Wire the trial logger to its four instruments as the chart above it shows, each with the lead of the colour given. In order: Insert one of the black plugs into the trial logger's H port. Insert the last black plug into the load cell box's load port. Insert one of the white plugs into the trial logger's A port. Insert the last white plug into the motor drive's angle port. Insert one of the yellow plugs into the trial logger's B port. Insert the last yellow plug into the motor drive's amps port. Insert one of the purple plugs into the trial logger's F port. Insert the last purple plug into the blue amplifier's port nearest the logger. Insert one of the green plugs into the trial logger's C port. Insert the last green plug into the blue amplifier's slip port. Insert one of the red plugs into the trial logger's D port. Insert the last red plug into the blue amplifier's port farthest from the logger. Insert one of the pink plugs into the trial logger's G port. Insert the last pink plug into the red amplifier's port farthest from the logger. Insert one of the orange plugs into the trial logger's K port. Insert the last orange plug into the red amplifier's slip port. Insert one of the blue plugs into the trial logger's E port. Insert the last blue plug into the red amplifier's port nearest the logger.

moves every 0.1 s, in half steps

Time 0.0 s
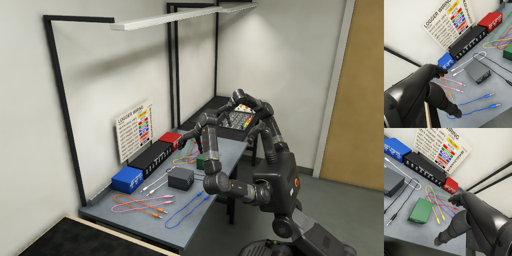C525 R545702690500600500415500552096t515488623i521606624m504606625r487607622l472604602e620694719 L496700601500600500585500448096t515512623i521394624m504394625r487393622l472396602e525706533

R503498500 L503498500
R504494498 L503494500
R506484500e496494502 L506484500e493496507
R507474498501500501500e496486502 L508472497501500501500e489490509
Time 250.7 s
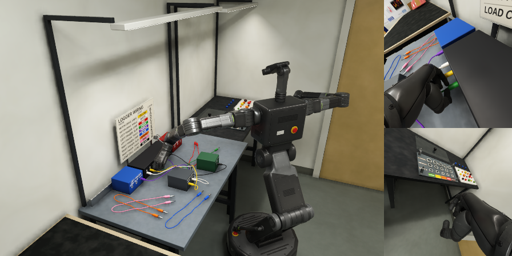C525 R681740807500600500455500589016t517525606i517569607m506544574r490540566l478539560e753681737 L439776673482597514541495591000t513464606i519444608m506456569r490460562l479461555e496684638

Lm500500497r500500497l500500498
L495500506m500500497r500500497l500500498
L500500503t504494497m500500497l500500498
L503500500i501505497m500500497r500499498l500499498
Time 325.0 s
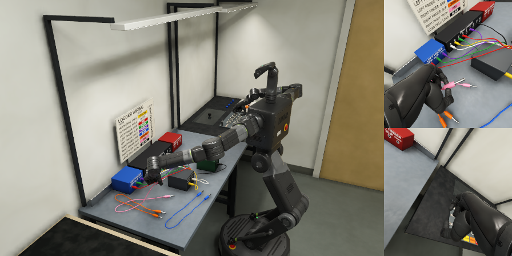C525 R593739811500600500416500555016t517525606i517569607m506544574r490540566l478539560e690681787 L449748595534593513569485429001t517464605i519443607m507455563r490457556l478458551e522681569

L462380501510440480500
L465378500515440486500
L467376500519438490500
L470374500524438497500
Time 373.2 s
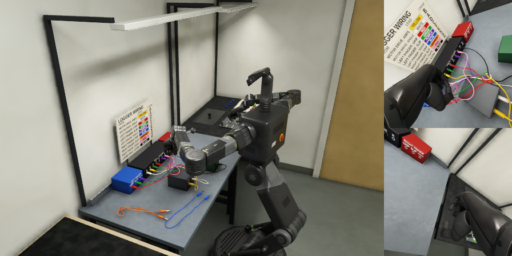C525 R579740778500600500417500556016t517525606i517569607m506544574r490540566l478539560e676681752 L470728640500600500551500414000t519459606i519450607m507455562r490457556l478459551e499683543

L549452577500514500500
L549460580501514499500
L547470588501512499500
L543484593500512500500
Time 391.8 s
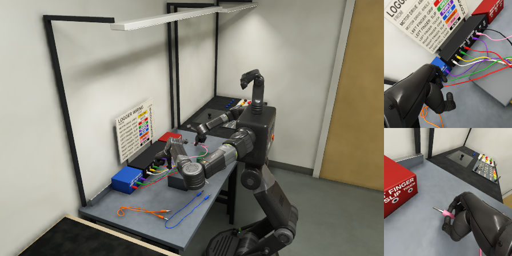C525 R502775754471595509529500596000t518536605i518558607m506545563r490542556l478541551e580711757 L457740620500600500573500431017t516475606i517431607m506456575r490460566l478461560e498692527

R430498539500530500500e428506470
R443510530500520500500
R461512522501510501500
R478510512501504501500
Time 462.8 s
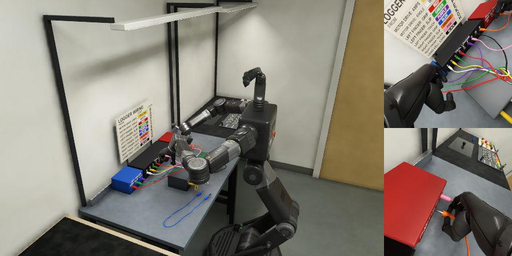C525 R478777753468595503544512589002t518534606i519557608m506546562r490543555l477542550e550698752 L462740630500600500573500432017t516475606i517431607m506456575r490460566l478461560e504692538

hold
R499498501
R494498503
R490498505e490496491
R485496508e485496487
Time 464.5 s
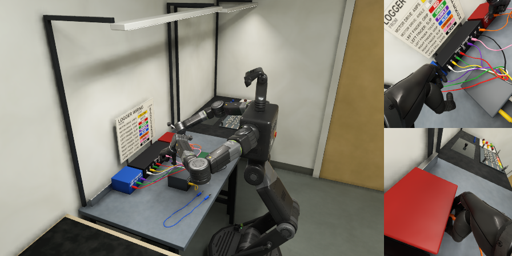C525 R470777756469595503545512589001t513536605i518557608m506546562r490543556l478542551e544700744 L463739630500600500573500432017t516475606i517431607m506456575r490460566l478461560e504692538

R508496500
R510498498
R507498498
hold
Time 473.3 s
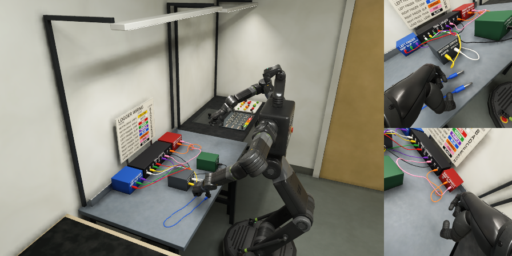C525 R542740758500600500400500506017t517524606i517569608m506543574r490540566l478539560e635672792 L513774600520595524576500435017t516475606i517431607m506456575r490460566l478461560e563678531

L515530519499494499500
L515534519
L512534516500496500500
L508530510
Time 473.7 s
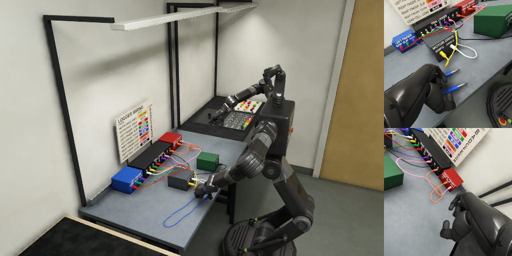C525 R542740758500600500400500506017t517524606i517569608m506543574r490540566l478539560e635672792 L516781603520595524578500438017t516475606i517431607m506456575r490460566l478461560e560682533

L504526504t501498500i500503500
L500520500i500502499m500500499r500500499
L500512500t501491498i501508497m500500497r500500497l501500498
L500506500t500499500i500501500m500501500r500501500l501500500
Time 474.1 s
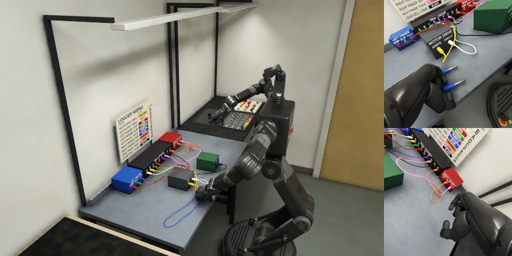C525 R542740758500600500400500506017t517524606i517569608m506543574r490540566l478539560e635672792 L516785604520595524579500438012t517472606i518434606m506456573r490460565l479461560e558684534

Lt500494498i501506498m500500499r500500499l500500498
Lt500503501i500498502m500500502r500500501l500500501
Lt500499500i500503500m500499500l500500499
Lt501492497i501509497m500500498r500500498l500500499
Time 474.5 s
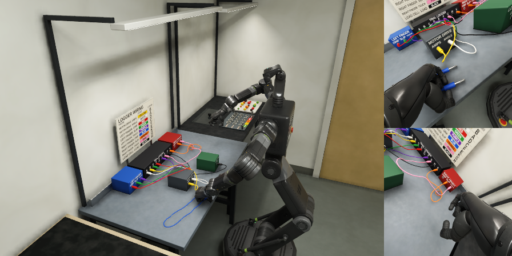C525 R542740758500600500400500506017t517524606i517569608m506543574r490540566l478539560e635672792 L516786604519595524579500438009t517471606i518436607m506456574r490460565l479461559e558684534

Lt500497501i500504501m500500501r500500501l500500501
Lt500497502i500503502l500500501
Lt501496499i501503499m500500501r500500501
Lt502487493i503513492m500500497r500500497l500500498
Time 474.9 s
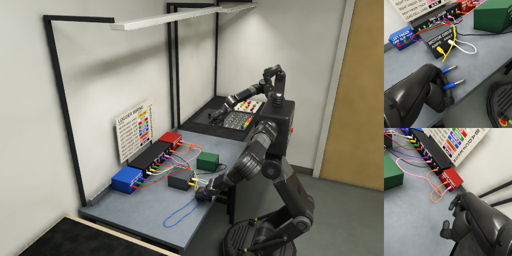C525 R542740758500600500400500506017t517524606i517569608m506543574r490540566l478539560e635672792 L516785604519595524579500438002t518466606i518441608m506457574r490460566l479461559e558684534

Lt503479486i505519485l501500497
Lt502481488i503518487m500500497r500500497
Lt503479487i502520487m500500497r500500497l501499497
Lm500500497
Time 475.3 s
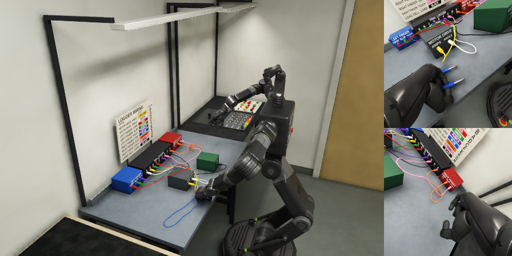C525 R542740758500600500400500506017t517524606i517569608m506543574r490540566l478539560e635672792 L516786604519595524579500438000t518464605i519442606m506457570r490460562l479461556e558684534

Lm500500497r500500497l500500498
Lm500500497r500500497l500500498
hold
Li505521486m500500497r500499498l500499498
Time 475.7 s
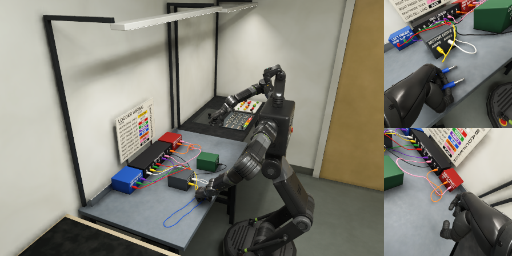C525 R542740758500600500400500506017t517524606i517569608m506543574r490540566l478539560e635672792 L516786604519595524579500438000t518463605i518442607m506457566r491460559l479460553e558684534

R504500504499502501500 L499494501
R516500512497508503500 L500488500
R531500525493518505500 L499474501m500499498r499499499l500499499
R550500540489526509500 L499458501500498500500
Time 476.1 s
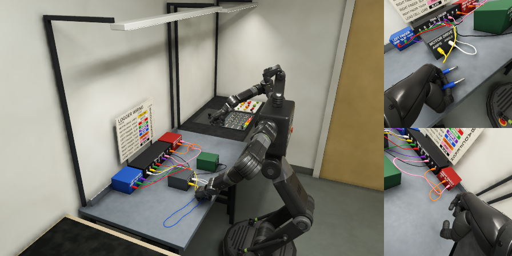C525 R544740759498600499400498510017t517524606i517569608m506543574r490540566l478539560e640674792 L516784604520595524579500438000t518464605i518442607m506457564r491459558l479459552e558683533

R571502553486534512500 L493436502500496500500
R588502563486540512500 L487416502501494499500m500499500r500499499
R596502570488542511500 L479396500504492498500
R599502570490540508500 L473382500504488498500e549462485
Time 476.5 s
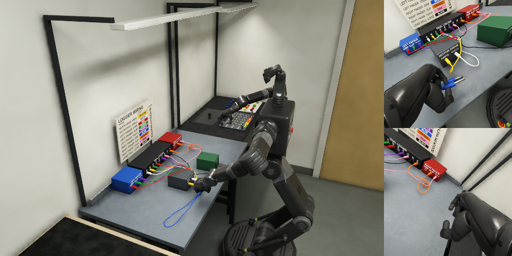C525 R559740770489599491406493535017t517524606i517569608m506543574r490540566l478539560e665681787 L514770604519595525580500441000t518464605i518442607m506455563r490458556l478458551e565675531

R599500570492534503500 L467374500503486497500
R597498569493530499500e606536436 L465372500503486497500
R599498570494528495500e594532434 L463372499504486498500
R597496569494526495500e581526433 L465372500504486498500
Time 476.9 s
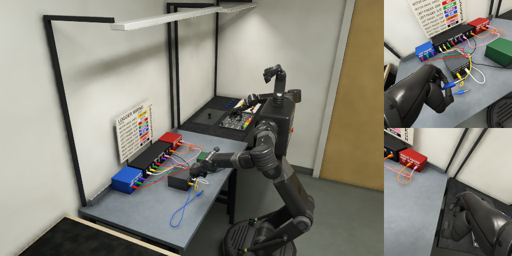C525 R581740786484598489419494558017t517524606i517569608m506543574r490540566l478539560e687688775 L507741603517594530587500450000t518464605i518442607m506455563r490458556l478458551e574669529

R599492570495528493500e569522436 L465372500504488498500
R596486567497528494500 L465372500504488498500
R587482562497526494500 L466372499507486498500
R574480553498524496500 L467372497510482498500
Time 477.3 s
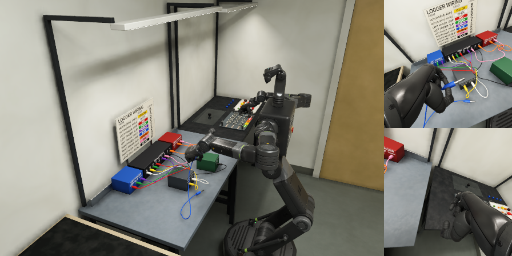C525 R602738799485598489432498573017t517524606i517569608m506543574r490540566l478539560e700691762 L500715603514593535591501458000t518464605i518442607m506455563r490458556l478458551e576669528

R557482541498520496500 L470372494513480501500
R538488529500514497500e517504478 L471370493517478502500
R522492517500508497500e508508488 L474370490520476505500e492510500
R506496508 L478370488522476506500
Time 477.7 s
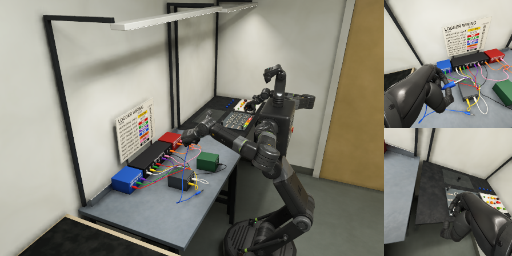C525 R610735805486598490440500580017t517524606i517569608m506543574r490540566l478539560e703692758 L495692602508589545596505471000t518464605i518442607m506455563r490458556l478458551e575670528

R500498503 L478370488523476507500
L478370488523474507500
L479370487523474510500
L481372485525472511500
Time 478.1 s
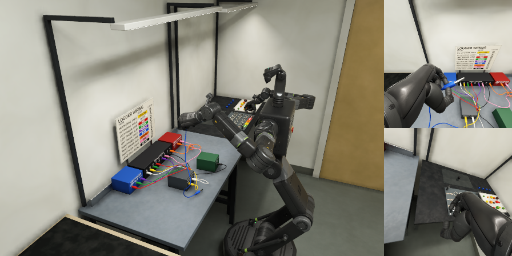C525 R611735806486599490440500580017t517524606i517569608m506543574r490540566l478539560e703692758 L490661600492580560599515493000t518463605i518442607m506455563r490458556l478458551e569672530

L482372484525470514500
L485370481525468517500
L488372481524468521500
Re501502499 L489376482522470523500e405504557
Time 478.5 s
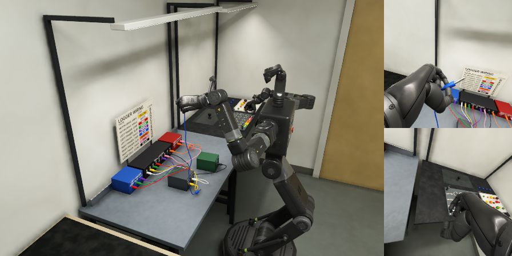C525 R611735806486599490440500580017t517524606i517569608m506543574r490540566l478539560e703692758 L487635596469566569595526518000t518464605i518442607m506455563r490458556l478458551e552677537

L491382486518474519500e414480563
L494388492511480515500t502480487i505521484r500499499e425456565
L494396497506488511500
L496406499
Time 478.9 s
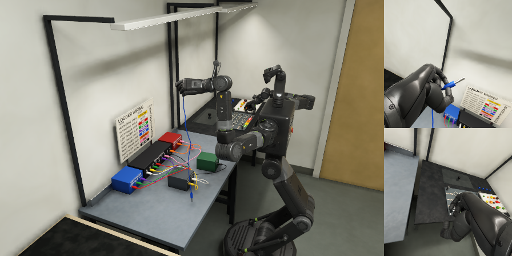C525 R611735806486599490440500580017t517524606i517569608m506543574r490540566l478539560e703693758 L485611593453554569588533534000t518464605i518442607m506455563r490457556l478458551e536670550

L496408502500498503500
L496412502
L497416503
L497424503
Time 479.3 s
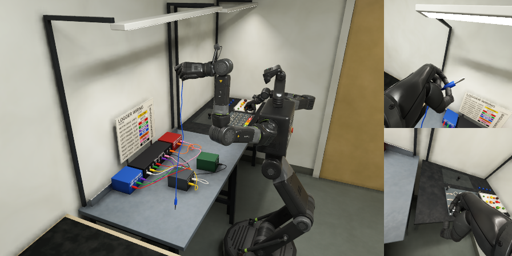C525 R611735806486599490440500580017t517524606i517569608m506543574r490540566l478539560e703693758 L485593593452554569588534534000t518464605i518442607m506455563r490457556l478458551e531654561

L497440503
L496460502500498500500
L497478500
hold
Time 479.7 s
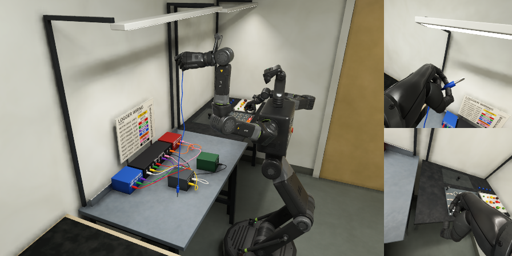C525 R611735806486599490440500580017t517524606i517569608m506543574r490540566l478539560e703693758 L485584593452554569588533535000t518464605i518442607m506455563r490457556l478458551e532645566

L496498499
hold
hold
Lt502481488
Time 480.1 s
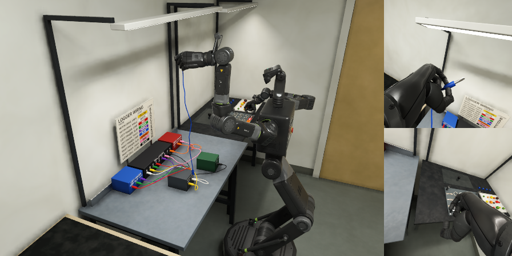C525 R611735806486599490440500580017t517524606i517569608m506543574r490540566l478539560e703693758 L485584593452554569587534535000t518464605i518442607m506455563r490457556l478458551e532645566

hold
R497500500 L494500500
R496500499 L492500500
hold
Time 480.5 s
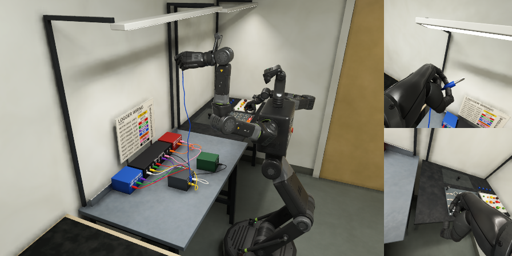C525 R611735806486599490440500580017t517524606i517569608m506543574r490540566l478539560e703693758 L485584593452554569587534535000t518464605i518442607m506455563r490457556l478458551e532645566

hold
hold
hold
hold
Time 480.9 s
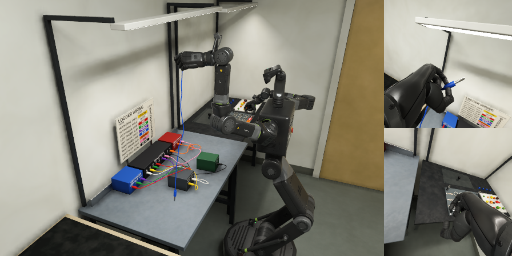C525 R611735806486599490440500580017t517524606i517569608m506543574r490540566l478539560e703692758 L484584593452554569587534535000t518464605i518442607m506455563r490457556l478458551e532645566

hold
hold
hold
hold
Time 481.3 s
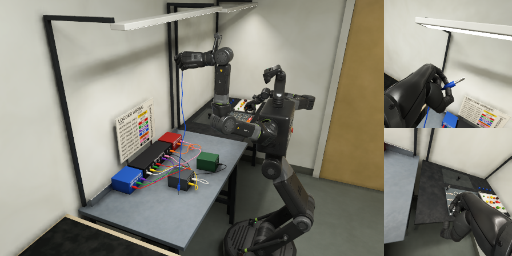C525 R611735806486599490440500580017t517524606i517569608m506543574r490540566l478539560e703692758 L484584593452554569587534535000t518464605i518442607m506455563r490457556l478458551e532645566

hold
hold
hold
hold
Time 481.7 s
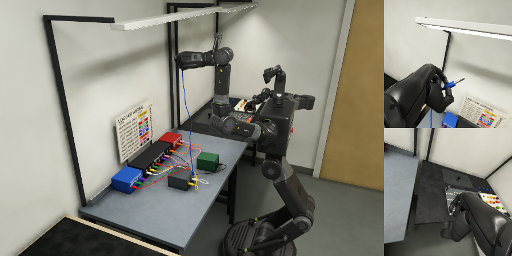C525 R611735806486599490440500580017t517524606i517569608m506543574r490540566l478539560e703692758 L484584593452554569587534535000t518464605i518442607m506455563r490457556l478458551e532645566

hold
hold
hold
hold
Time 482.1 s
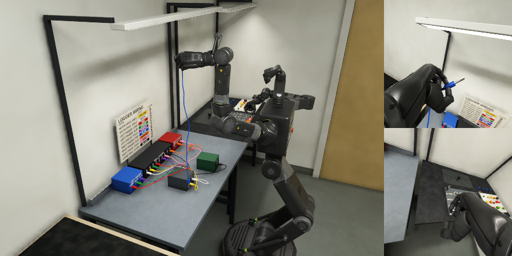C525 R611735806486599490440500580017t517524606i517569608m506543574r490540566l478539560e703692758 L484584593452554569587534535000t518464605i518442607m506455563r490457556l478458551e532645566

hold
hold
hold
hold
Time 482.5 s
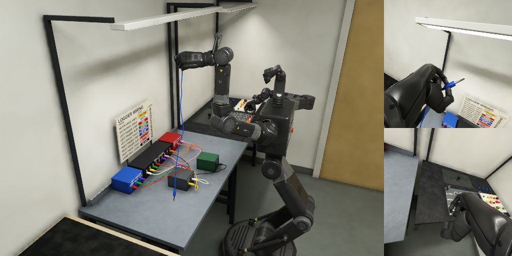C525 R611735806486599490440500580017t517524606i517569608m506543574r490540566l478539560e703693758 L484584593452554569587534535000t518464605i518442607m506455563r490457556l478458551e532645566

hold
Lt501481489i505521483
hold
hold
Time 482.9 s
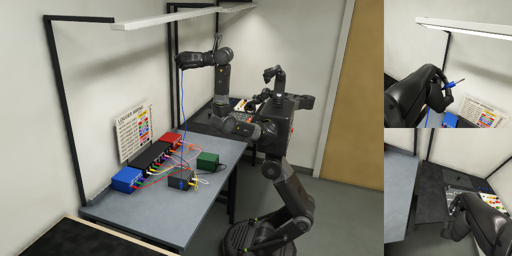C525 R611735806486599490440500580017t517524606i517569608m506543574r490540566l478539560e703693758 L484584593452554569587534535000t518464605i519442607m506455563r490457556l478458551e532645566

hold
hold
hold
hold
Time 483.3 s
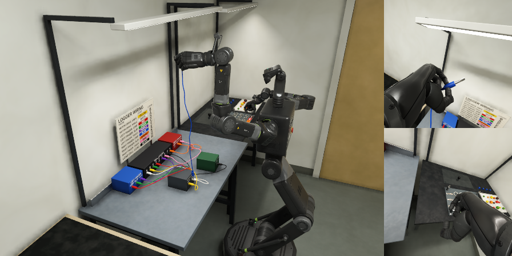C525 R611735806486599490440500580017t517524606i517569608m506543574r490540566l478539560e703693758 L484584593452554569587534535000t518464605i519442607m506455563r490457556l478458551e532645566

hold
hold
hold
hold
